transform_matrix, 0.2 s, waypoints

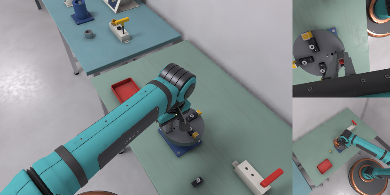R 486 94 146, 0 0 -100, -100 6 0, 14. Camera 209 -169 779, 35 51 -78, 82 -57 0
matrix: -0.061 -0.998 0.000 0.486 -0.998 0.061 0.002 0.094 -0.001 0.001 -1.000 0.146; gripper: 0.014

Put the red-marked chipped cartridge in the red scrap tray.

matrix: -0.062 -0.998 0.000 0.489 -0.998 0.062 0.005 0.144 -0.005 0.000 -1.000 0.193; gripper: 0.000
